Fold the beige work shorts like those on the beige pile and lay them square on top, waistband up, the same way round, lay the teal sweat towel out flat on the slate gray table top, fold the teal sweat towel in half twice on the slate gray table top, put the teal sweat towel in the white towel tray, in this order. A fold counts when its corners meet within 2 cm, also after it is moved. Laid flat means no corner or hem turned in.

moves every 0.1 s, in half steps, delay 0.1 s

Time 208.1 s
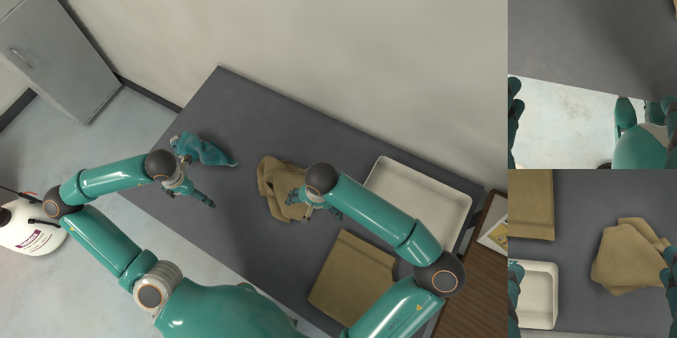C567 R522725315500600500408500540126t500425646i512574647m488574647e578680267 L433725328500600501591500459126t500575645i512426647m488426647e362687314

hold
R500500498500506500500 L500500500500490500500
R502500498500514500500 L498500502500476500500
R504498496500520500500 L498500504500468500500
R503498494500520500500 L498498504500464500500
R501498494500520500500 L498498504500464500500
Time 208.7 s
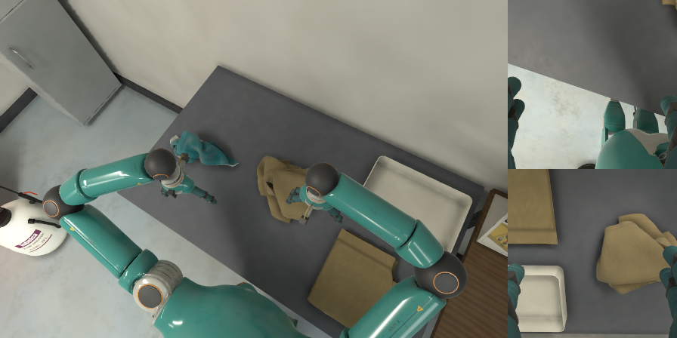C567 R523725315500600500413500550126t500425646i512574647m488574647e579680267 L433725328500600501597500477126t500575645i512426647m488426647e362687314

R501498494500522500500 L498498504500464500500
R503496494500522500500 L498498504500466500500
R503496492500520500500 L497498506500466500500
R503498492500520500500 L497498506500464500500
R505498491500520500500 L499500506500464500500
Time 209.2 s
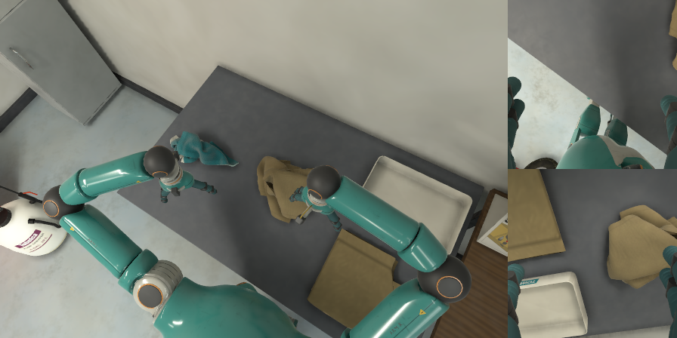C567 R523724313500600500425500566126t500425646i512574647m488574647e579679265 L432724330501600500599499511126t500575645i512426647m488426647e362688314

R505496491500520500500 L499500506500466500500
R505496489500520500500 L497498506500466500500
R503498490500520500500e503490488 L497498506500464502500
R505498489498522500500e503490488 L499498506500464502500
R505496489500522500500e503490488 L499498506500466500500
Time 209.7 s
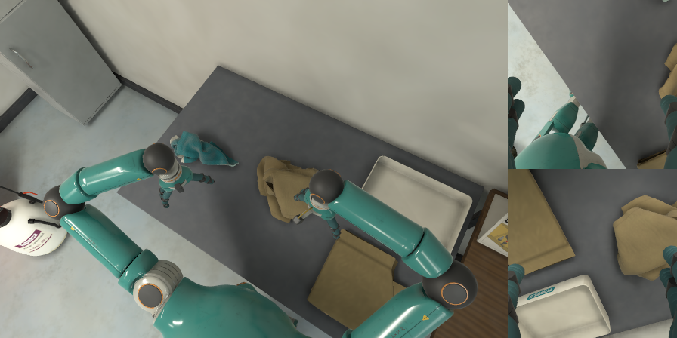C567 R525723310500600500441500581126t500425646i512574647m488574647e581676261 L431724332500600501589500547126t500575645i512426647m488426647e362688314

R505498489500520500500 L499498506500466500500
R505498487500520500500 L499498506500466500500
R505498487500520500500 L499498508500466500500
R505496489500520500500 L499498508500464500500
R505498489500520500500 L501498508500464500500
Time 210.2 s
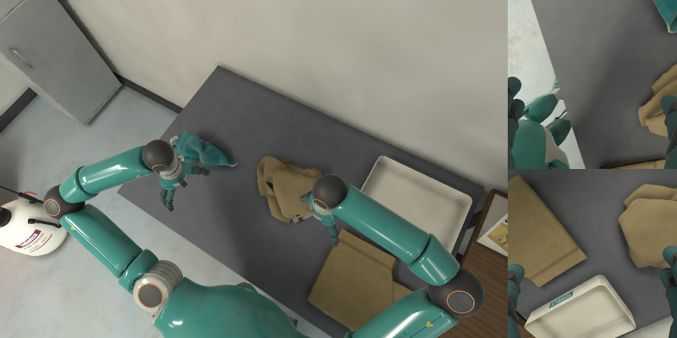C567 R526723307500600500456500590126t500425646i512574647m488574647e582675258 L431723333500600500571500570126t500575645i512426647m488426647e362688314

R507500489500522500500 L501496508500466500500
R507500489500522500500 L501496506500466500500e504492498
R507498487498520500500 L503498506500464500500
R506498485498520500500 L505496507500464500500
R508500485500522500500 L503496510500464500500
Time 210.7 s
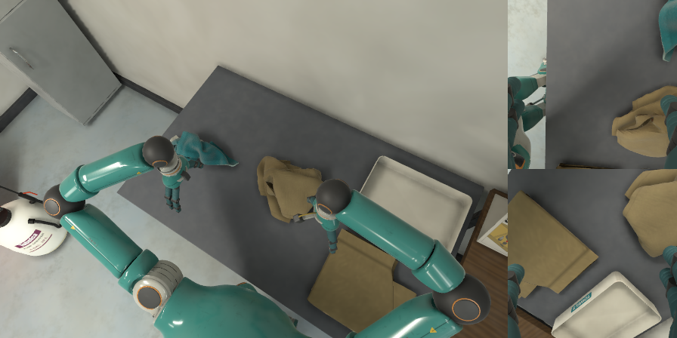C567 R527722303500600500475500597126t500425646i512574647m488574647e583675255 L432722335500600500543500590126t500575645i512426647m488426647e363687314

R510502485500522500500 L503498512500464500500
R510500483500522500500e508492479 L506496513500464500500
R510500481500522500500 L508494513500464502500
R512500481500522500500 L506494513500464502500
R512500481500522500500 L506496515500464500500
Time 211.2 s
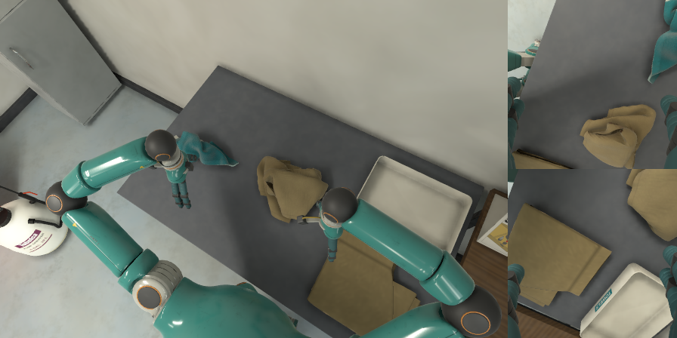C567 R530722299500600500496500600126t500425646i512574647m488574647e586673250 L433721339500600500510500600126t500575645i512426647m488426647e365685316

R512498481500522500500 L508496515500464500500
R512500479500522500500 L508494515500464500500
R514500478500522500500 L506494515500464500500
R514500478500522500500 L506494515502464500500
R512500481500522500500 L506494515502464500500
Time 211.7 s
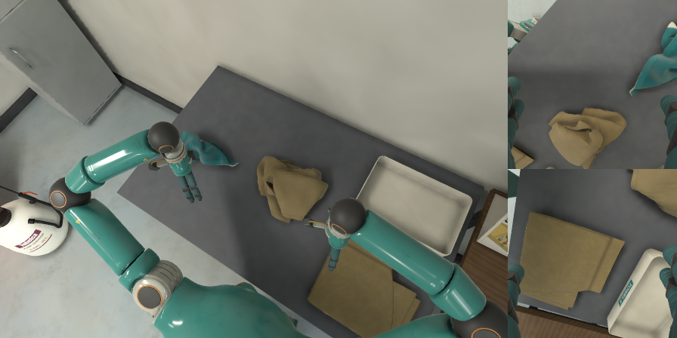C567 R534722292500600500519500598126t500425646i512574647m488574647e589674243 L435719343500600500472500596126t500575645i512426647m488426647e368684318

R512500481500522500500 L508494515500464500500
R510500483498522500500 L508496515500464500500
R510500485498522500500 L506496513500464500500
R508500485500522498500 L503496512500464500500e508490501
R508500485500522498500 L505496509500464500500
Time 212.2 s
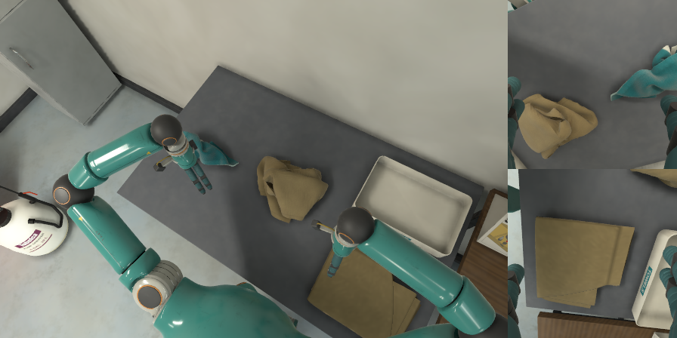C567 R537722288500600500540500592126t500425646i512574647m488574647e591674237 L437718347500600500440500580126t500575645i512426647m488426647e370682319

R507500489500522500500 L505496507500464500500
R507500491500522500500 L503498508500464500500
R504500496500516500500e499494488 L501500506500474500500
R502500498500508500500 L500500502
hold
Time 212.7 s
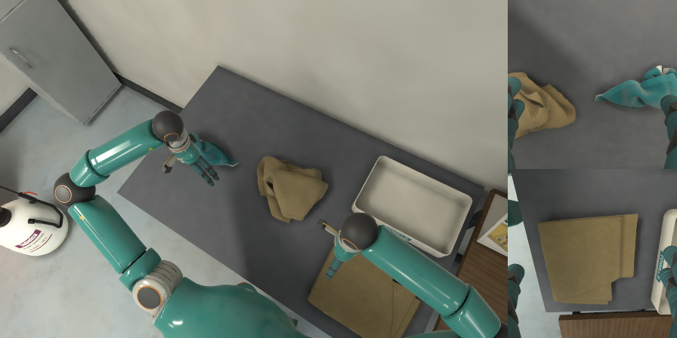C567 R538723286500600500554500584126t500425646i512574647m488574647e592674235 L437718349500600500422500562126t500575645i512426647m488426647e371681320

hold
R500500502500496500500
R496502504500484500500 L504502500500506500500
R495504509500472500500 L508506501500510500500
R495506513500466500500 L510508503500512500500
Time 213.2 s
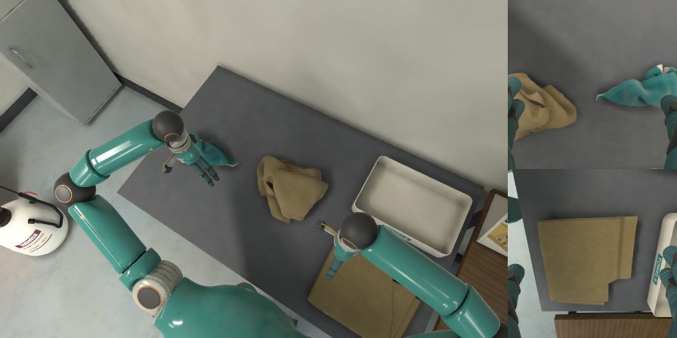C567 R538723286500600500544500590126t500425646i512574647m488574647e592674236 L438718349500600500424500565126t500575645i512426647m488426647e372681320

R493508513500466500500 L512508503500512500500
R492510515500466500500 L514508500500512500500
R492510517500466500500 L516508502500512500500
R492510519500466500500 L516510502500512500500
R492512519500464500500 L518512502500512500500
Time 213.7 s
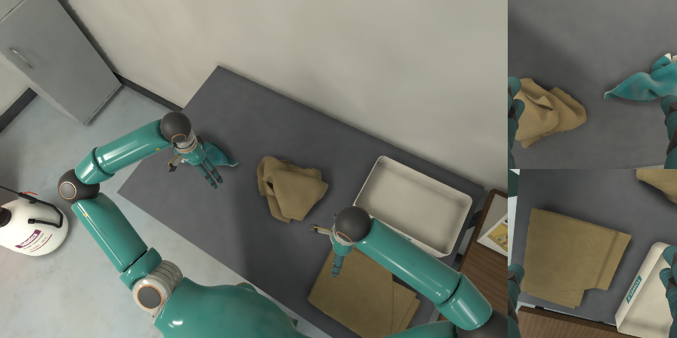C567 R536725290500600500516500599126t500425646i512574647m488574647e591675240 L442720349500600500432500573126t500575645i512426647m488426647e374681322

R490512519500464500500e494500519 L521512504500512500500
R490512521500466500500 L521512504500512500500
R491512523500466500500 L521514504500512500500
R489514523500466502500 L523514503500512500500
R489514523500466502500 L523512503500512500500
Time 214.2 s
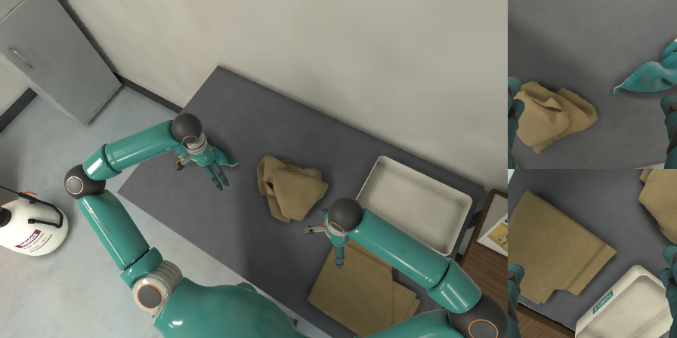C567 R533729297500600500479500598126t500425646i512574647m488574647e589677248 L448724350500600500442500581126t500575645i512426647m488426647e379681325

R489514525500466500500 L522514501500512500500
R489514525500466500500 L522514501500512500500e515494506
R489514523500466500500 L523514503500512500500
R491514523502466500500 L523514503500512500500
R489514523500466500500 L523514503500512498500
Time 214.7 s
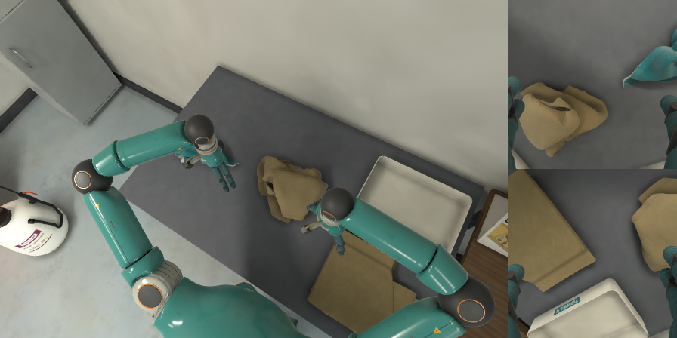C567 R530732303500600500452500588126t500425646i512574647m488574647e587679254 L454727351499600500450500587126t500575645i512426647m488426647e383680327

R489512523500466500500 L523512503502512498500
R489512523500466500500e490508521 L521512504502512500500
R490514521500466500500e490506519 L520514502500512500500
R490512521500466500500e490508519 L520512502500512500500
R490512521500466500500e492510519 L519510504500512500500
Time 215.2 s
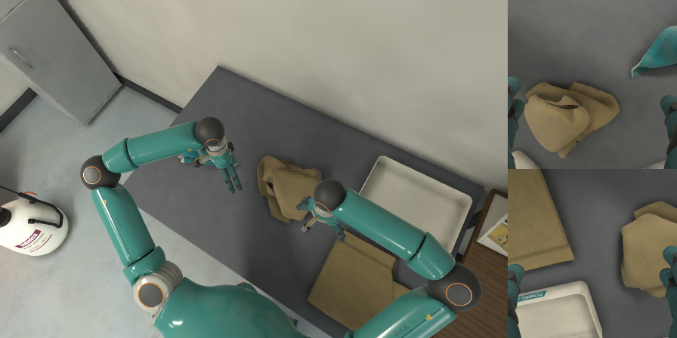C567 R527736310500600500424500565126t500425646i512574647m488574647e584682262 L460731352500600500462500592126t500575645i512426647m488426647e388680330

R492512519500466500500 L519512504500512500500
R492508517502466500500 L518510502500512500500
R494510515500466500500 L516510500500512500500
R493508513500466500500 L512508501500512500500
R493508513500466500500 L510508503500512500500
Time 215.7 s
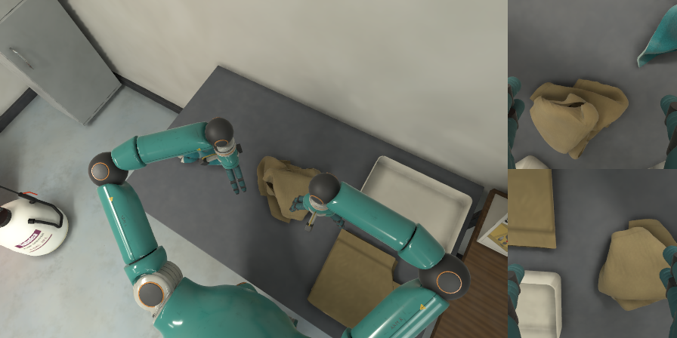C567 R525739314500600499408500539126t500425646i512574647m488574647e582685266 L465734352500600500472500596126t500575645i512426647m488426647e392681332

R495506511500466502500 L510506503500512500500
R497504508500468502500 L508504501500512500500
R498502504500480500500
hold
hold
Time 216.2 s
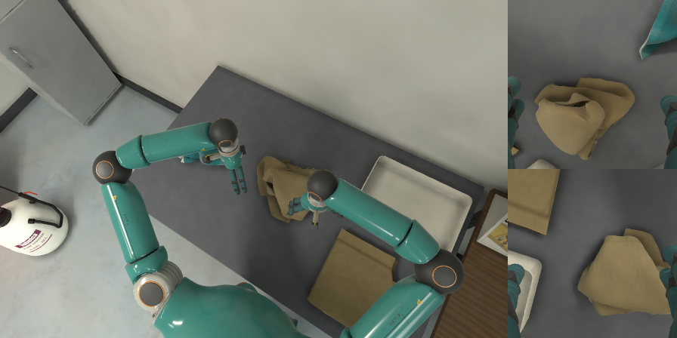C567 R524740316500600500401500515126t500425646i512574647m488574647e582688269 L467735353499600500480500598126t500575645i512426647m488426647e394681333

hold
R500506502500502500500t500504500i500496500m500496500 L502506500500502500500t500496500i500504500m500504500
R498512504500504500500t500512500i500488500m500488500e498496500 L506512499t500488500i500512500m500512500
R497516506500506500500e496498502 L508518501500502500500t500488500i500512500m500512500
R495516507502506500500t500510499i500489499m500489499 L510522501500504500500t500490500i500511500m500511500e506502503
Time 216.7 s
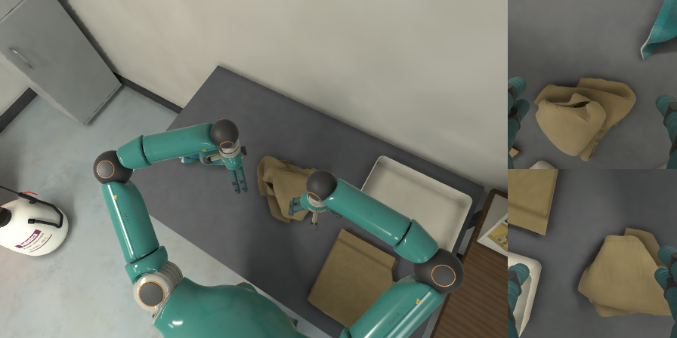C567 R524741317500600500401500517116t500433646i512566647m488566647e581688269 L467737352499600500481500598117t500568646i512434647m488434647e394682334

R495520507500506500500t500507499i500490499m500490499 L510524499t500493500i500511500m500511500
R495522509500506500500t500506500i500489500m500489500 L512522499500504498500t500494500i500511500m500511500
R495526509500506500500t500506500i500488500m500488500 L514530498t500494500i500511500m500511500
R495526509500506500500t500506500i500487500m500487500 L514532500500502500500t500494500i500511500m500511500
R495528511500506500500t500507500i500488500m500488500 L514532500500504500500t500493500i500511500m500511500
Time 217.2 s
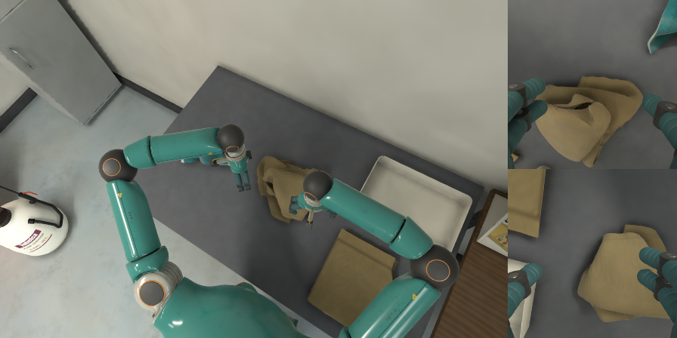C567 R522748319500600500403500523086t500445646i512548647m488548647e580690272 L471745352500600500485500599087t500556646i512451647m488451647e398684336

R493528511500506500500t500508500i500488500m500488500 L514532498t500492500i500511500m500511500
R493530511502506500500t500509500i500495500m500495500 L516534498500502500500t500491500i500510500m500510500
R495530511502506500500t500509500i500495500m500495500 L516534500502504500500t500491500i500505500m500505500
R495530509500506500500t500509500 L516534500t500491500i500504500m500504500
R493528511500504500500t500509500 L514534500500502500500t500492500
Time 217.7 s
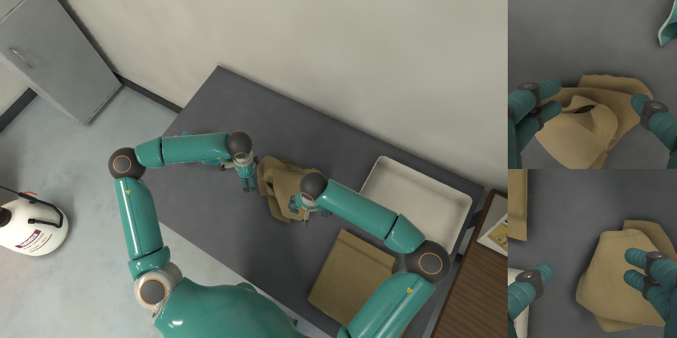C567 R521756322500600500404500529063t500457646i512537647m488537647e579694275 L475754352500600500488500599063t500543646i512463647m488463647e402687338

R493528511500504500500i500492499m500492499 L514534500500502500500t500499499i500504499m500504499
R493528511500506500500t500502500i500499500m500499500 L514532498500504500500t500490498i500510498m500510498
R495528509500506500500t500506499i500495499m500495499 L514530498500504498500t500497500i500502500m500502500
R495526509500506500500t500501500i500503501m500503501 L514530500t500489499i500505500m500505500e515506504
R495524509502506500500e495506507 L514528500500502500500t500501501i500495501m500495501
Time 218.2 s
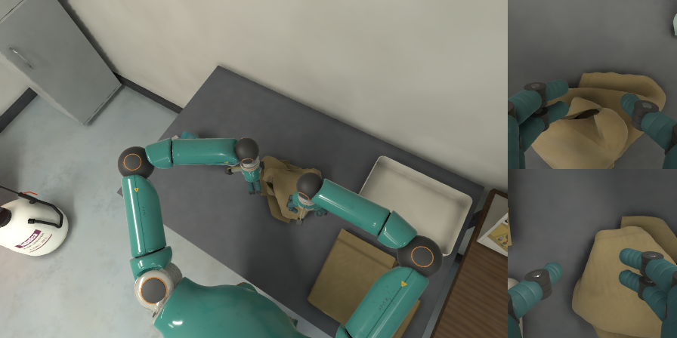C567 R519763325500600500406500533051t500464645i512533646m488533646e577698277 L479762352500600500490500600049t500535645i512469646m488469646e405690340

R495522507502506500500 L512524499500504500500t500502500
R495518507500506500500 L510522499500504500500
R497518506500506500500 L508520501
R496514504500506500500 L506516501500502500500
R498510504500504500500 L504514500500504500500
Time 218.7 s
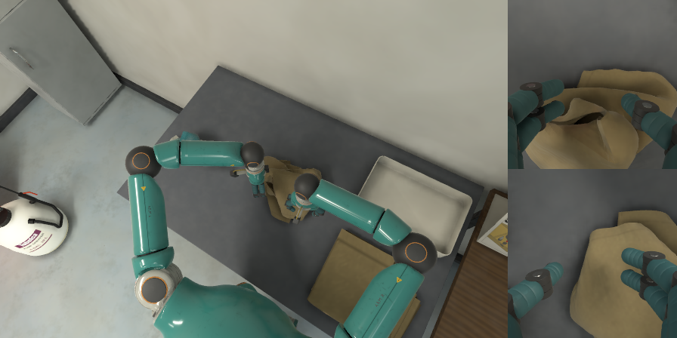C567 R518769327500600500408500539055t500464645i512535647m488535647e575700280 L482768352500600500493500600054t500536645i512465647m488465647e409693341

R500506502500502500500
R500502500 L502502500
hold
hold
R500508502 L502510504
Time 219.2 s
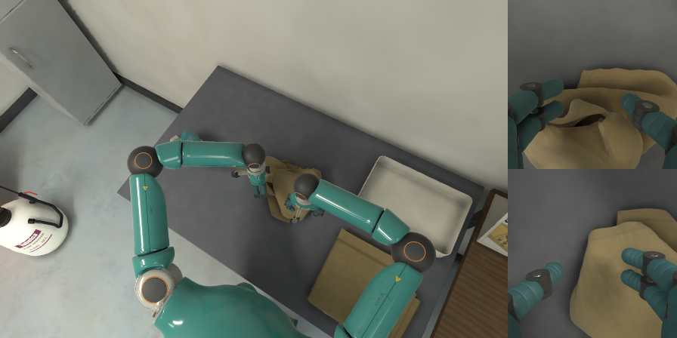C567 R518770327500600500408500540055t500464645i512535647m488535647e575701280 L482770352500600500495500600054t500536645i512465647m488465647e410694342

R500518504 L503522510
R500526504 L506530513
R500530504 L506532515
R502530504 L505534511
R502528502 L505532507
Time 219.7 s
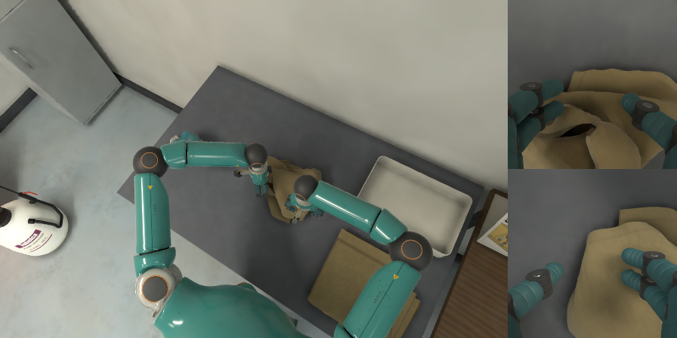C567 R518776328500600500408500540055t500464645i512535647m488535647e575704281 L484777355500600500495500600054t500536645i512465647m488465647e412697343

R500524500 L503526506
R500520500 L500522502
R500520500 L500522500
R500520500 L500522500
R500520500 L500520500
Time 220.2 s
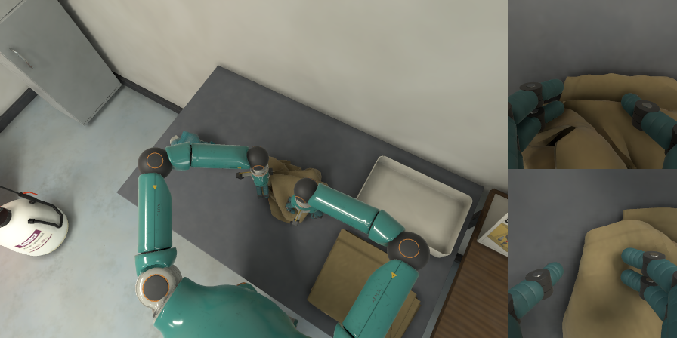C567 R518783328500600500408500540055t500463645i512535647m488535647e575708282 L484784356500600500495500600054t500536645i512465647m488465647e414701344

R500518500m500500499e496502502 L500518500
R500516500 L500516500
R500514500 L500514502m500499500
R500514500 L500514500
R500510500 L500510500
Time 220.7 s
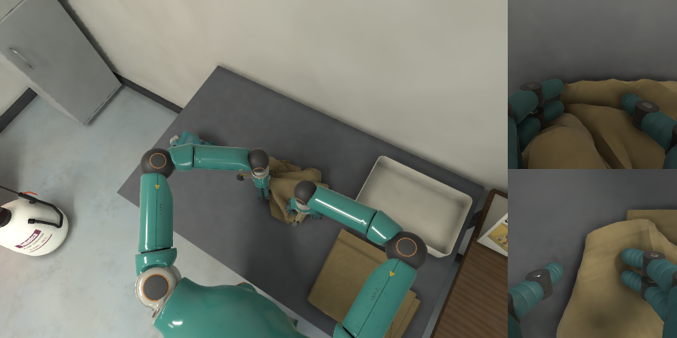C567 R518786328500600500408500540054t500463645i512535647m488535646e574710282 L484788356500600500495500600054t500536645i512465647m488465646e414703345

Ri500500499 L500510500
Rm500501501
L500510500t500501501
Ri500501500
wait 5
Lm500499501
Rm500502501
Ri500501501
hold
hold
hold
Lt500502501
hold
hold
Ri500500499m500501501
hold
Rt500505500i500495500m500495500 Lt500495500i500505500m500505500
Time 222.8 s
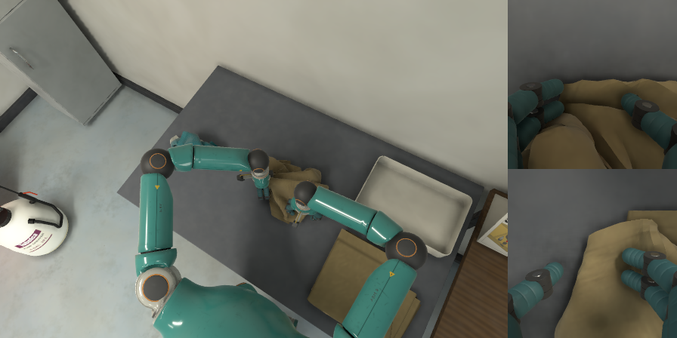C567 R518787328500600501408499540055t500463645i512536646m488535647e574710282 L484788356500600501494499600055t500536646i512465647m488465647e414703345

R502504502m500495500
Rt500505500m500495500 Lt500495500i500505500
Rt500505500i500495500m500495500 Lt500495500i500505500m500505500
Rt500505500i500495500m500495500 Lt500495500i500505500m500505500
Rt500505500i500495500m500495500 Lt500495500i500505500m500505500
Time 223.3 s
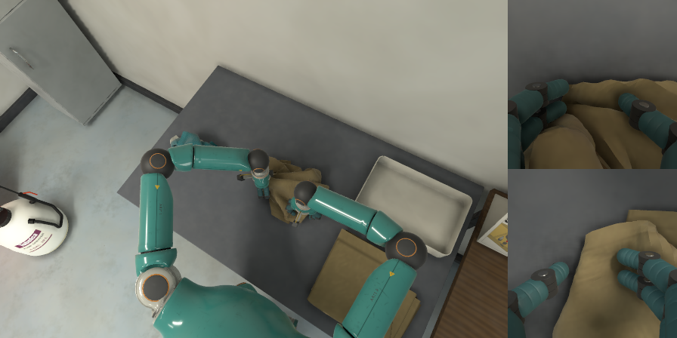C567 R518787328499600501408499540044t500470646i512530647m488532647e574710282 L484788356501600501494499600047t500533646i512471647m488468647e414703345

Rt500505500i500495500m500495500 Lt500495500i500505500m500505500
Rt500505500i500495500m500495500 Lt500495500i500505500m500505500
Rt500505500i500495500m500495500 Lt500494500i500505500m500505500
Rt500505500i500495500m500495500 Li500505500m500505500
Rt500505500i500494500m500495500 Lt500494500i500505500m500505500
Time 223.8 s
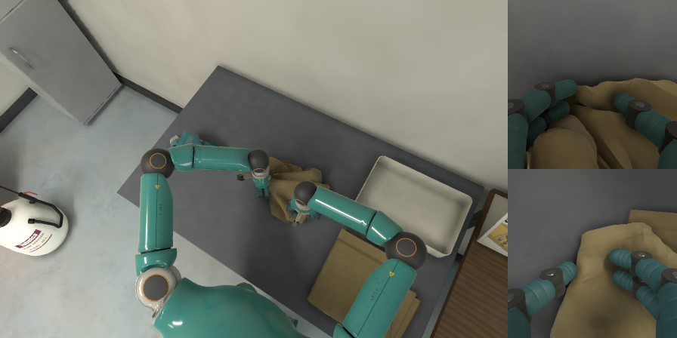C567 R518787328500600501408499540029t500478646i512523647m488526647e574710282 L485788356501600501495499600037t500529646i512479647m488471647e414703345

Rt500505500i500494500m500495500 Lt500494500i500505500m500505500
Rt500505500i500494500m500495500 Lt500499500i500506500m500505500
Rt500505500i500494500m500495500 Li500506500m500506500
Rt500505500i500494500m500495500 Li500506500
Rt500506500i500494500m500495500 Li500506500m500506500
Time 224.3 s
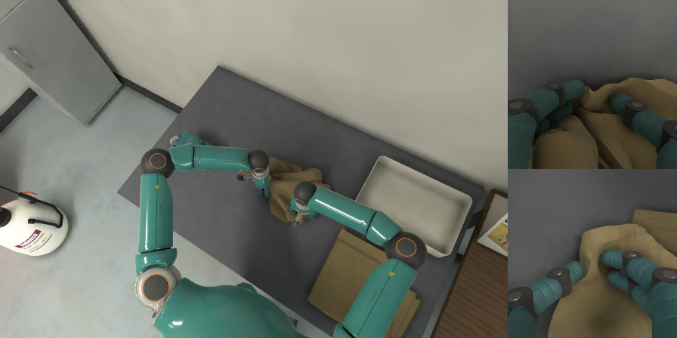C567 R518787328500600500408499540017t500484646i512515647m488521647e574710282 L485788356501600501495499600030t500527646i512486647m488474647e414703345

Rt500506500i500494500m500495500 Li500506500m500506500
Rt500506500i500494500m500494500 Li500506500m500506500
Rt500506499i500493499 Li500506500m500506500
Rt500506499i500493499m500494499 Li500506499m500506499
Rt500507499i500493499m500494499 Li500507499m500507499
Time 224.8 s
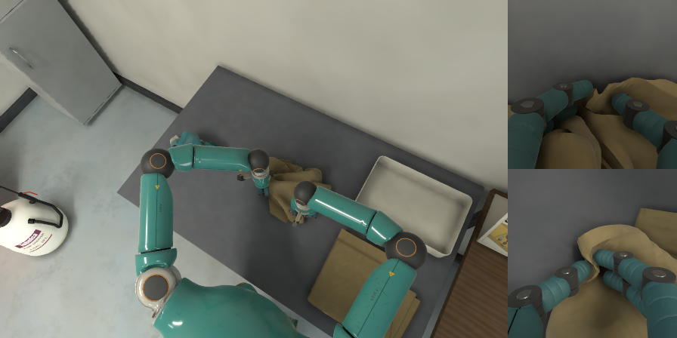C567 R518787328500600501408500540006t500490646i512509647m488517647e574710282 L485788356501600501495499600025t500527646i512493647m488478647e414703345

Ri500493499m500494499 Li500506499
Rt500502500i500493499m500495500 Li500505500m500506500
Rt500500499i500497499m500495500 Lm500505500
Rm500495500 Lm500505500
Rm500494500 Lm500506499
Rt500502499m500494499
